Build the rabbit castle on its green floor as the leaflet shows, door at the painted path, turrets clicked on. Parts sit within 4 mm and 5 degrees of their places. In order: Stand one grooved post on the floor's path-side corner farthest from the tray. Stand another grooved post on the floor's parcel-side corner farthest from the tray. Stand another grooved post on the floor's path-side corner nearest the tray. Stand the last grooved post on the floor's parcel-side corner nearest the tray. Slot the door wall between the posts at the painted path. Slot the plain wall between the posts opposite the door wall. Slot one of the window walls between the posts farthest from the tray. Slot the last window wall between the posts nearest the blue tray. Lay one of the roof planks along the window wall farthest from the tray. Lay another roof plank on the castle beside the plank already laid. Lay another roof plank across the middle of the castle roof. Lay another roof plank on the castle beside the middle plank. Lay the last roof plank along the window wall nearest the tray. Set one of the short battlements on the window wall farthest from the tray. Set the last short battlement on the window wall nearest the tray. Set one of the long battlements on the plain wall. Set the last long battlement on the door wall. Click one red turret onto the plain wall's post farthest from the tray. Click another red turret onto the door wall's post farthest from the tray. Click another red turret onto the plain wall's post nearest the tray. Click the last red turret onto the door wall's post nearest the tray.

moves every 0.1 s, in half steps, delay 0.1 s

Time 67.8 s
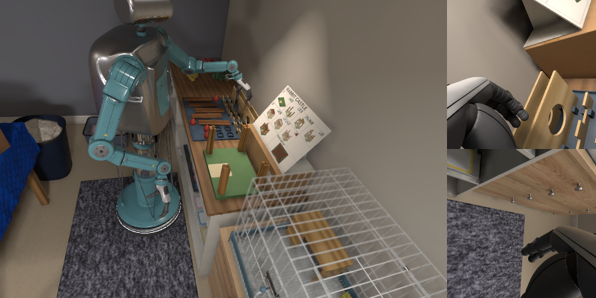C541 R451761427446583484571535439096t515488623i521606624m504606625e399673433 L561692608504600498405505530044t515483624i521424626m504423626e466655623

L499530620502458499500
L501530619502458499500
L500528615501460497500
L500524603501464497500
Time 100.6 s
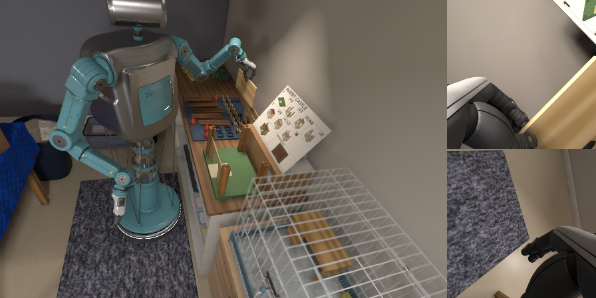C541 R405761412445583512534535413096t515488623i521606624m504606625e361674442 L560650589507600502404507475001t516462624i520446625m505446625e487655605

L497500373e545406543
L501500375496502500500e561378535
L504500399e560378522
L503502428e549406503
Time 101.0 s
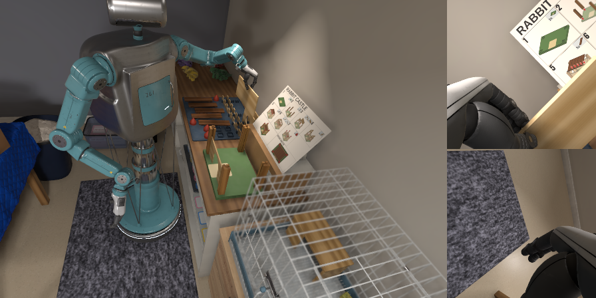C541 R405761412445583512534535413096t515488623i521606624m504606625e362673442 L560650562508600502404508475001t516462624i520446625m505446625e496636613

L503502444497500502500
L506500445
L509500424
L513500396e567546400
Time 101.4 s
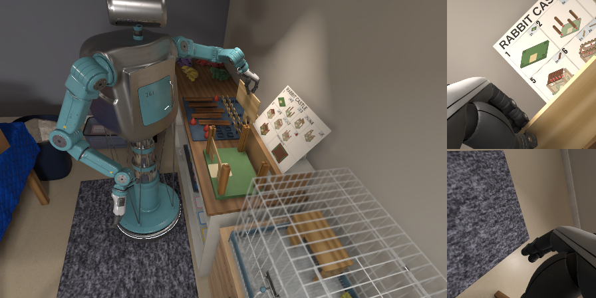C541 R405761412445583512534535413096t515488623i521606624m504606625e362673442 L561651550507600501404507474001t516462624i520446625m505446625e506627609

L516496377e574512391
L517496375e569486394
L519496375499502498500e558474396
L523496378e544480393
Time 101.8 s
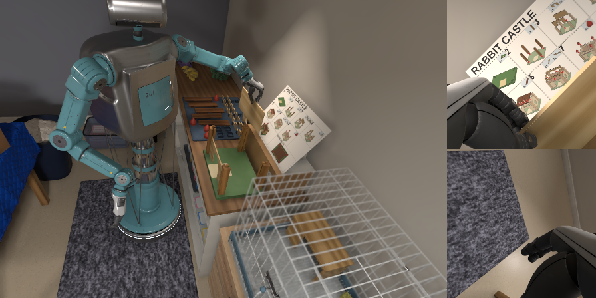C541 R405761412445583512534535413096t515488623i521606624m504606625e362674442 L564651524507600501404507475001t516462624i520446625m505446625e521631586

L524498379e531492387
L524504379e520498384
L524508391e510498395
L522514409e501498415
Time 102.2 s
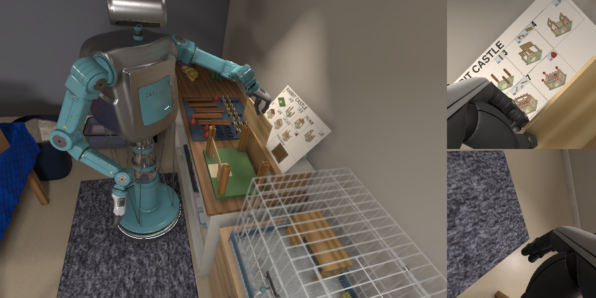C541 R405761412445583512534535413096t515488623i521606624m504606625e362673442 L569651498507600501403507475001t516462624i520446625m505446625e529629562

L515518437e498500443
L507516463
L504512483
hold
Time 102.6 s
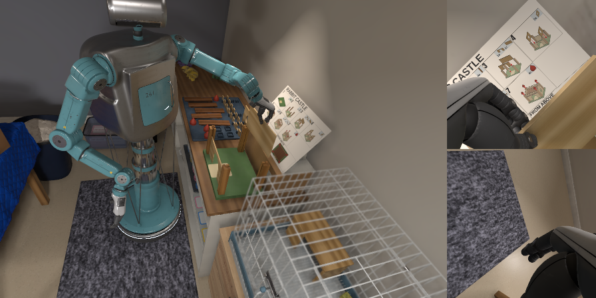C541 R405761412445583512534535413096t515488623i521606624m504606625e361674442 L572654485507600501403507475001t516462624i520446625m505446625e529628548

hold
hold
L498504501500502500500
L498508501500506500500
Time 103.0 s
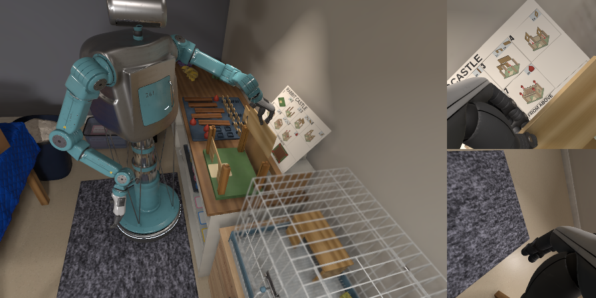C541 R405761412445583512534535413096t515488623i521606624m504606625e361673442 L572654485507600500403507475001t516462624i520446625m505446625e528629547

L501512502503508501500
L501514502503508501500
L500512500
L497508499
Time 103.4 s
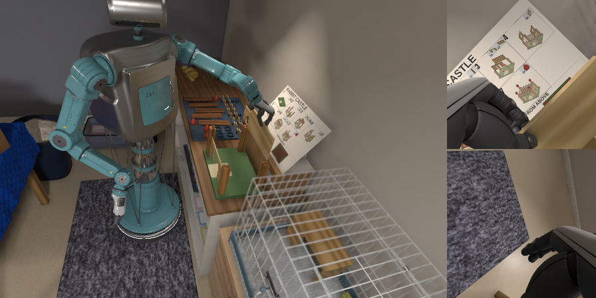C541 R405761412445583512534535413096t515488623i521606624m504606625e361673442 L572657486507600501402507481001t516462624i520446625m505446625e528630549

hold
hold
L500500500
hold
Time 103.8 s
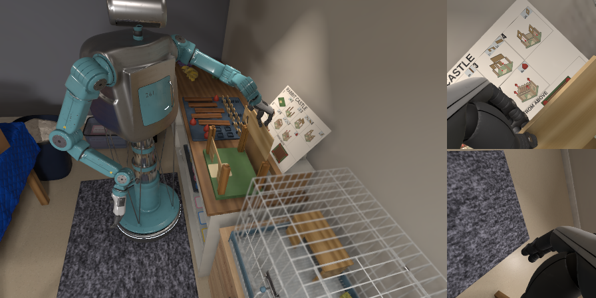C541 R405761412445583512534535413096t515488623i521606624m504606625e361673442 L572658485507600501402507481001t516462624i520446625m505446625e528630549

hold
L502500499503502501500
L502502499
L499506498
L500508500
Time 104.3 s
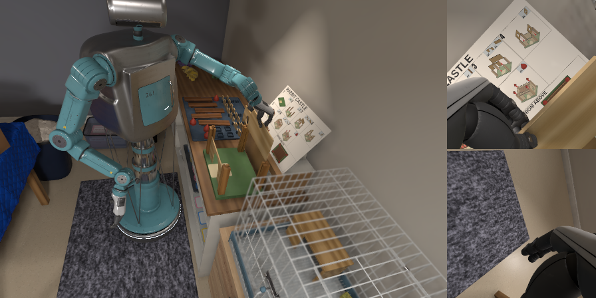C541 R405761412445583512534535413096t515488623i521606624m504606625e361673442 L572659485507600502402507482001t516462624i520446625m505446625e528630549

L499506503
L499502506
L499502503503500501500
L501506497506500501500
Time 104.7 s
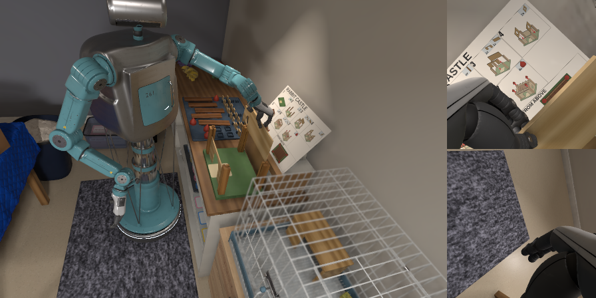C541 R405761412445583512534535413096t515488623i521606624m504606625e361673442 L572660486507600503402507482001t516462624i520446625m505446625e528631550

L501508494
L501508494
hold
L500502500
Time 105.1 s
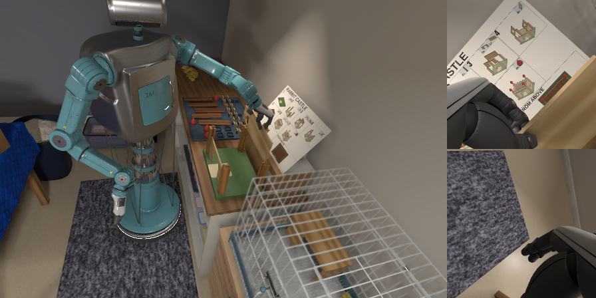C541 R405761412445583512534535413096t515488623i521606624m504606625e361673442 L572662485506600505402507482001t516462624i520446625m505446625e528631548

hold
hold
L500508500
L500520500
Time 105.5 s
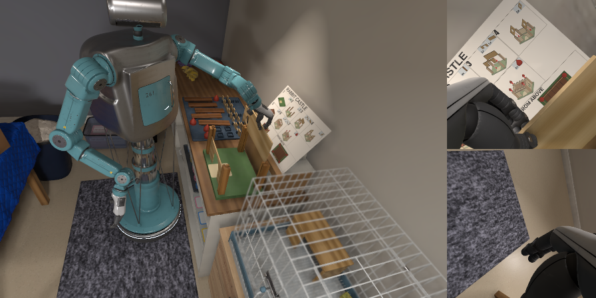C541 R405761412445583512534535413096t515488623i521606624m504606625e361673442 L572662485506600505402507482001t516462624i520446625m505446625e527631548

L500538500
L500554500
L498566501
L498568501e490524506
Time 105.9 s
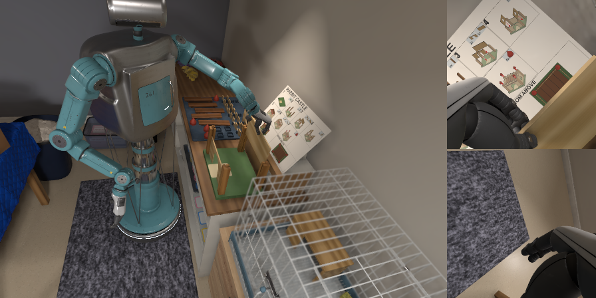C541 R405761412445583512534535413096t515488623i521606624m504606625e361673442 L572672485506600505402507482001t516462624i520446625m505446625e526635548

L500570500e489522505
L500570500
L499570498
L499570498
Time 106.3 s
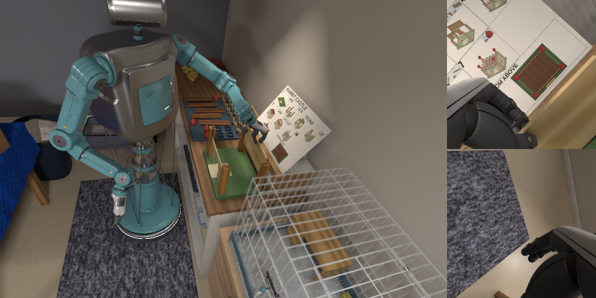C541 R405761412445583512534535413096t515488623i521606624m504606625e362673442 L572687485506600505402507482001t516462624i520446625m505446625e523641549

L500568500
L500564500
L500552500
L498540501
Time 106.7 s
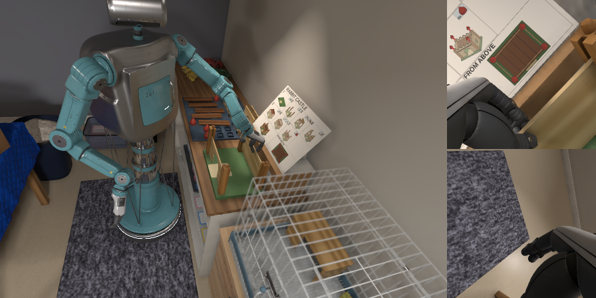C541 R405761412445583512534535413096t515488623i521606624m504606625e362673442 L572702485506600505402507482001t516462624i520446625m505446625e520646547

L500524500
L500512500
L500504500
hold
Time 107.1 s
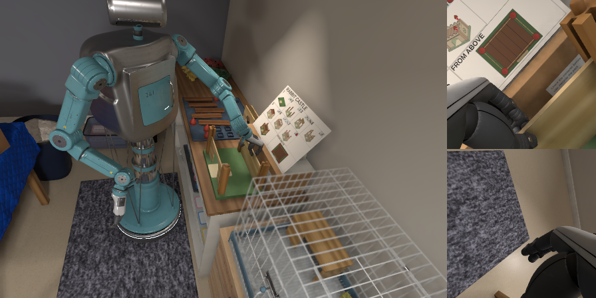C541 R405761412445583512534535413096t515488623i521606624m504606625e362673442 L572706485506600505402507482001t516462624i520446625m505446625e518649546

hold
hold
L500498500e486520497
Le472538493
Le466542490
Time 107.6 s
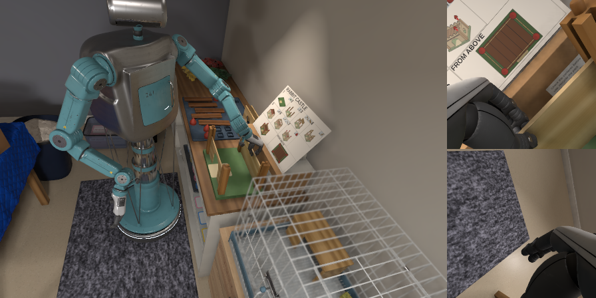C541 R405761412445583512534535413096t515488623i521606624m504606625e362673442 L572706485506600505402507482001t516462624i520446625m505446625e517650546

Le464538487
Le463534483
L500500500e461532479
Le459530476
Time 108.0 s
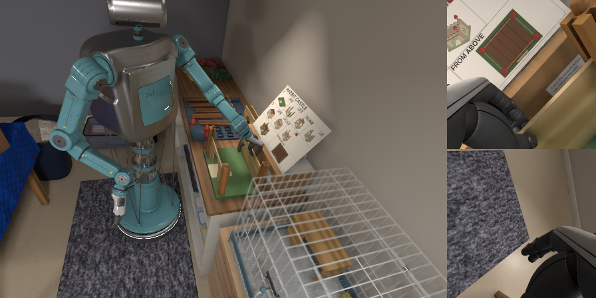C541 R405761412445583512534535413096t515488623i521606624m504606625e361673442 L572706485506600505402507482001t516462624i520446625m505446625e510659543

Le460528473
Le459524471
L500500500e466518476
Le483508487
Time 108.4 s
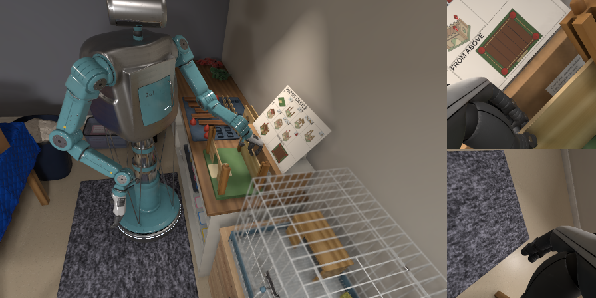C541 R405761412445583512534535413096t515488623i521606624m504606625e362673442 L572706485506600505402506482001t516462624i520446625m505446625e501665538

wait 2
Lt502488496i500508497m500504498
Lt500497499i500502499m500501499
Lt500501500i500499500m500499500
Lt500501500i500499500m500498500
Lt500502500i500498500m500498500
Lt500502500i500498500m500497500
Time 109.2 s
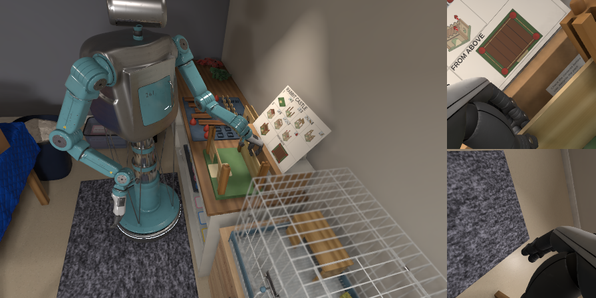C541 R405761412445583512534535413096t515488623i521606624m504606625e362673442 L572706485506600505402507482004t516464624i520444625m504444625e499666536

Lt500507500i500492500m500492500
Lm500492500
hold
hold
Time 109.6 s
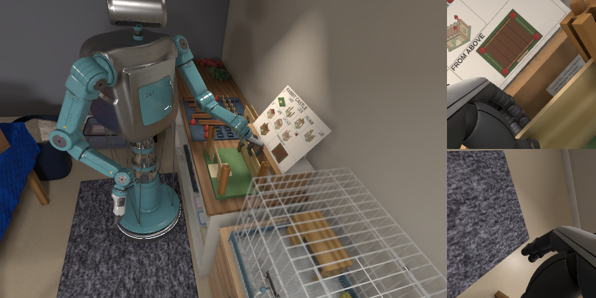C541 R405761412445583512534535413096t515488623i521606624m504606625e362673442 L572706485506600505402507482018t516470624i521437625m504437625e499666536

L500498500
L500488500
L500472500t499500500e511494507
L498452501
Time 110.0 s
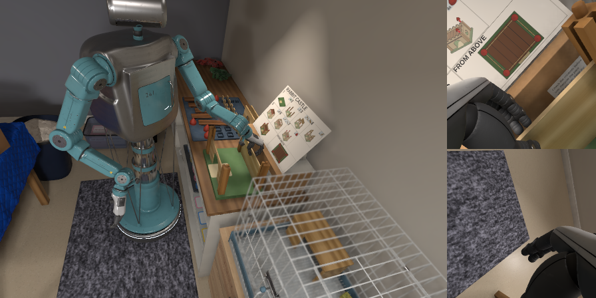C541 R405761412445583512534535413096t515488623i521606624m504606625e362673442 L572704485506600505402507482020t516471624i521436625m504436625e499665536

L496438505
L483436515
L468442532
L447460551
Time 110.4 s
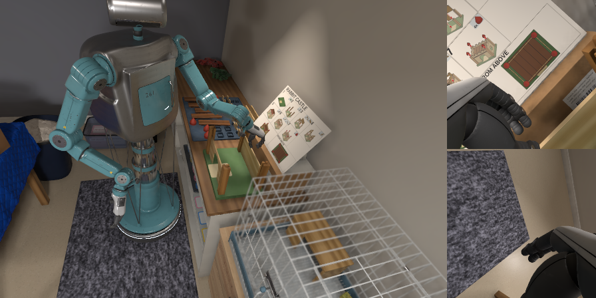C541 R405761412445583512534535413096t515488623i521606624m504606625e361673442 L569692487507600504402507482020t515471624i521436625m504436625e501665538

L432478568
L422492583498498501500e459536579
L417498591e454532589
L419504597501498502500e447526594
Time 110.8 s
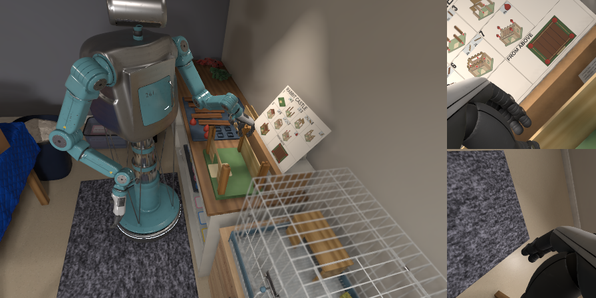C541 R405761412445583512534535413096t515488623i521606624m504606625e361673442 L555687503507600503402507481020t515471624i521436625m504436625e495671551

L425506603501496502500e442518597
L434510606
L446514611501498502500
L466518617501498502500
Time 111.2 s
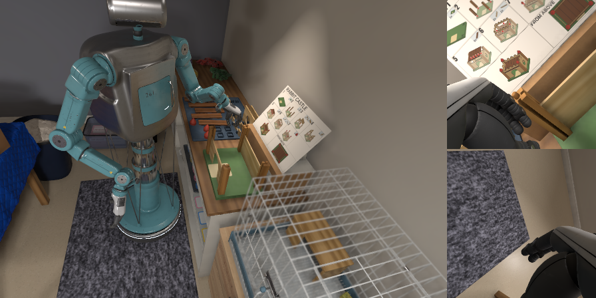C541 R405761412445583512534535413096t515488623i521606624m504606625e361673442 L539688525507600503402507480020t515471624i521436625m504436625e482675573

L486520619
L509520617500496500500
L530518613
L551518609500498500500e475456567
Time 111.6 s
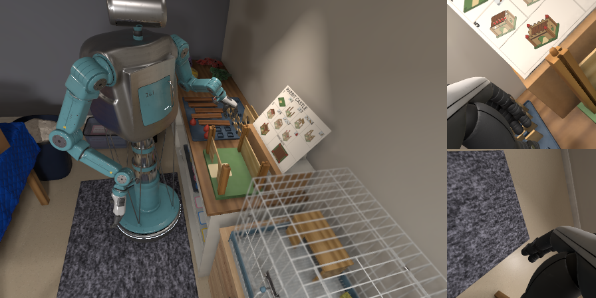C541 R405761412445583512534535413096t515488623i521606624m504606625e361673442 L538692550506600503403507478020t515471624i521436625m504436625e468670595

L566518603500498500500e494460551
L576518596e509468534
L583518590499498498500e524476523
L590518585e537480515
